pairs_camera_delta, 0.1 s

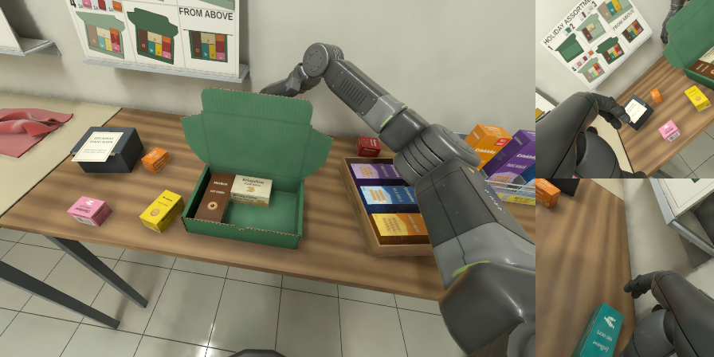R 8 -171 673, -10 66 75, -85 -44 28, 96, tips 15 -10 124, 23 105 124, 6 105 125, -10 40 66, -21 39 60. L -446 -6 163, 1 52 85, -32 81 -49, 64, tips 15 -7 124, 24 -87 126, 7 -87 126, -10 -40 66, -21 -39 60. Base. Head -22 39. Camera 466, 6 -68 -73

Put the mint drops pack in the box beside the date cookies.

R: position x=+1 y=+14 z=+14 rotation rx=+0.0 ry=-0.5 rz=-0.6 thumb thumb_x=+0 thumb_y=+0 thumb_z=+0 index index_x=+0 index_y=+0 index_z=+0 middle middle_x=+0 middle_y=+0 middle_z=+0 ring ring_x=+0 ring_y=+0 ring_z=+0 little little_x=+0 little_y=+0 little_z=+0 | L: position x=+0 y=+0 z=+0 grip=+1 thumb thumb_x=+0 thumb_y=+0 thumb_z=+0 index index_x=+0 index_y=-1 index_z=+0 middle middle_x=+0 middle_y=-1 middle_z=+0 ring ring_x=+0 ring_y=+0 ring_z=+0 little little_x=+0 little_y=+0 little_z=+0 | base forward=+0 left=+0 turn_left=+0.0
